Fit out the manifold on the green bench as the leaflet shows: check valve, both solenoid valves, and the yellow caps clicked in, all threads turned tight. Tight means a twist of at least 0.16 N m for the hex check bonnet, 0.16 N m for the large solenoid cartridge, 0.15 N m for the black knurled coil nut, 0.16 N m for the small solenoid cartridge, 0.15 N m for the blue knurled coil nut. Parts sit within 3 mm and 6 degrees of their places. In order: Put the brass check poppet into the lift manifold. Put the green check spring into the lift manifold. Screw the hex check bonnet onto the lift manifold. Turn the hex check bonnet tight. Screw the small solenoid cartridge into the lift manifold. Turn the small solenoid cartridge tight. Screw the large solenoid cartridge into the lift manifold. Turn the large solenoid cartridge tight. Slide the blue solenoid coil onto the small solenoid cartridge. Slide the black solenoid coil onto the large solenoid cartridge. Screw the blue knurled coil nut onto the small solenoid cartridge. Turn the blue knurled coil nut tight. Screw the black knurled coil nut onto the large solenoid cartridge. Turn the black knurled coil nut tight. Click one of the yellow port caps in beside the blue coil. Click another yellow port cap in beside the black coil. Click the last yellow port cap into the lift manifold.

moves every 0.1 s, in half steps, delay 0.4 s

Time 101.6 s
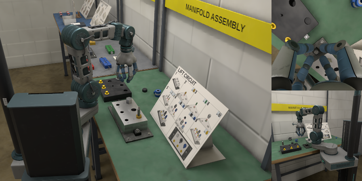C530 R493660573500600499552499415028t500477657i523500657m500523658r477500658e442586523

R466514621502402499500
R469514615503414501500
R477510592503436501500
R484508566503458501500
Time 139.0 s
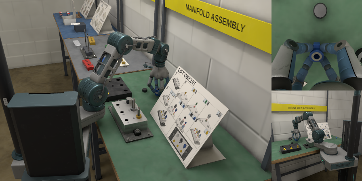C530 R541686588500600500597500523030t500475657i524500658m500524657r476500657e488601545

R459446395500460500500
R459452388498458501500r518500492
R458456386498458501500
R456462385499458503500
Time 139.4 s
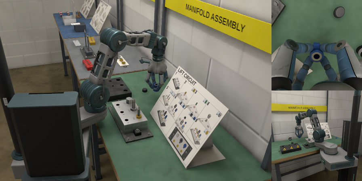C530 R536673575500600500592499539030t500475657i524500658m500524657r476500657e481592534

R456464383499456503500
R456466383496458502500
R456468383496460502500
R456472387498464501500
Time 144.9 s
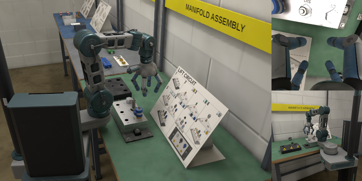C530 R522662547506600507524492597074t500454657i547500657m500547657r453500658e458586504

R563526602508484489500
R566526600508484489500
R568526600508486489500
R569524597508488489500
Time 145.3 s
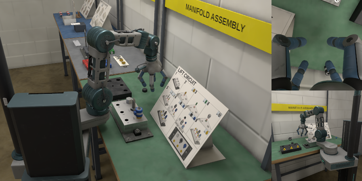C530 R533668570511599513511486598074t500454657i547500657m500547657r453500658e470587518

R569524592506490490500
R562522585504490491500
R550518566503492494500
R534512545504496495500
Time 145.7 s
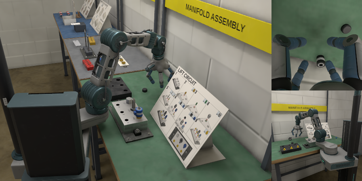C530 R546673591515597518499482598074t500454657i547500657m500547657r453500658e483593533

R519506522
R507502508
hold
hold
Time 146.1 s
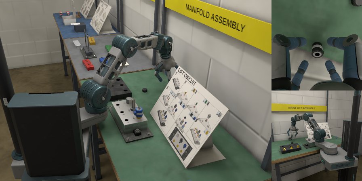C530 R558677608518596521491480598074t500454657i547500657m500547657r453500658e494605546

hold
R500518500
R500538500
R500552500
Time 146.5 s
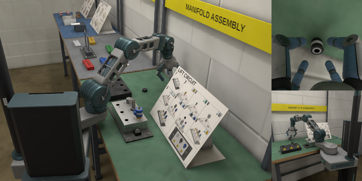C530 R561678611519595523491479597074t500454657i547500657m500547657r453500658e496608548

R500554500t500505501i494500500m500494500r506500500
R500546500t500511501i488500500m500488500r512500500
R500534500t500511500i488500500m500488500r512500500
R500516500t500502499i496500499m500497499r504500499
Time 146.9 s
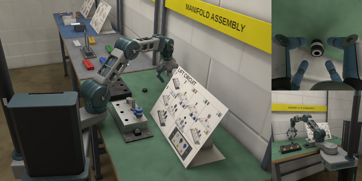C530 R561682611519595523491479597074t500454657i547500657m500547657r453500658e496608548

R499506498t500503498i494500497m500492497r508500497
Rt500507497i488500495m500484494r516500494
Rt500511496i483500493m500479492r521500492
Ri487500495m500480493
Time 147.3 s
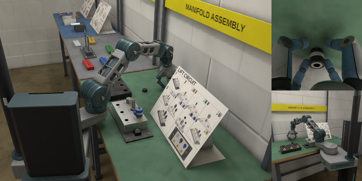C530 R561691611520595523490478597058t500463658i538500658m500540658r461500658e497610549

R496500497
R486500487t500501500i498500500
R473500476
R464502467
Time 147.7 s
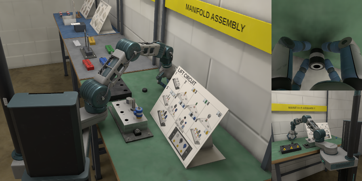C530 R561692611520595523490478597049t500470655i527500653m500538656r463500657e497610549

R459502463
R458502461e476464465
R456500460498498501500e476468465
R457502460
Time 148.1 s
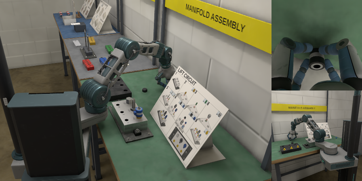C530 R558692609520595523491478597045t500473653i520500651m500538656r463500656e495607547

R457502462
R464502467
R472502474i501500500
R484502484t500495501i506500502m500488496r512500496
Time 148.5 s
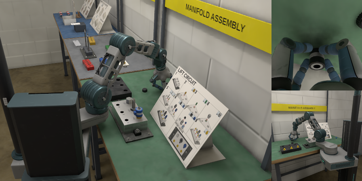C530 R550692602520595523490478597046t500473653i520500651m500538656r463500656e490600541

Rt500486503i518500505m500499500r499500500
R497500499t500481504i524500506m500508501r491500501
Rt500485503i521500504m500509501r490500501
Ri513500502m500509501r490500501
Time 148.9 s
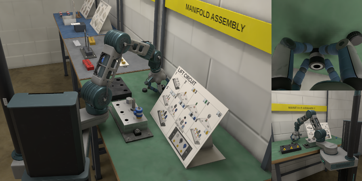C530 R543692595520595523490478597046t500473653i520500651m500538656r463500656e485595536

Rm500505500r495500500
Rm500501500r499500500
hold
Rt500499500
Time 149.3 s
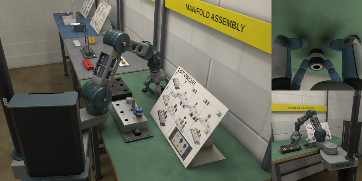C530 R542692594520595523490479597069t500456657i541500657m500543657r457500657e484595535

hold
Rt500498500
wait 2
R500480500
R500458500500502500500t500505500i494500500m500494500r506500500
R500440500502512504500t500512500i489500500m500488500r512500500
R501436502502528508500
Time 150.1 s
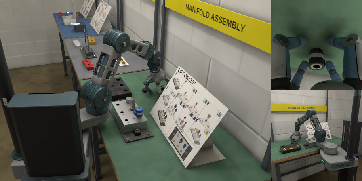C530 R542692594520595523490479597076t500453657i547500657m500547657r453500657e484595535

R505452504504554516500t500504499i494500499m500494499r506500499
R507472508506578524500t500503500i497500500m500497500r503500500
R508486511505592527500t500505499i493500498m500493498r507500498
R508488511505596527500t500502501i499500501m500499501r501500501
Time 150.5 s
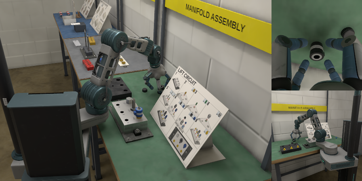C530 R542683594519595523496478597062t500460657i540500657m500540657r460500657e482593533

R508490511504598523500t500504499i493500498m500493498r507500498
R510492510503600521500t500498501i502500501m500503501r497500501
R508496511502600520500
R508500511501600518500i504500501r496500501
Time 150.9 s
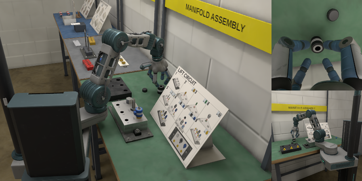C530 R544677596514598516553478582049t500466657i534500656m500534656r466500657e483594537

R508504510498602517500
R508510510497600515500
R506516506495592512500
R504516503493580508500
